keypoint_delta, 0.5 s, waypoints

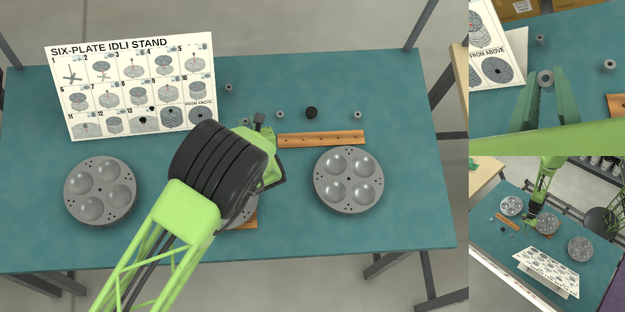R 40 1397 636, -17 55 82, 98 0 20, 19. Base. Camera 1497, 1 93 36, 100 -1 0

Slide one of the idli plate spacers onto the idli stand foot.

R436387338532500509515500498 B500500500
